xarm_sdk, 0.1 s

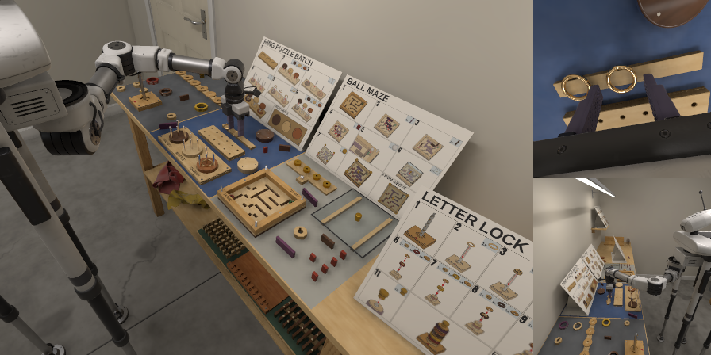R 753 53 35, 0 0 -100, 0 -100 0, 52. Base. Camera 181 -800 696, 49 57 -66, 78 -63 4
arm.set_servo_cartesian([753.1, 53.0, 34.5, 179.7, -0.3, 0.2])
arm.set_gripper_position(403)
base.move(0.0, 0.0, 0.0)

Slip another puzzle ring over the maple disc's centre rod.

arm.set_servo_cartesian([752.9, 52.7, 23.2, 179.7, -0.3, 0.1])
arm.set_gripper_position(372)
base.move(-0.1, 0.1, 0.0)
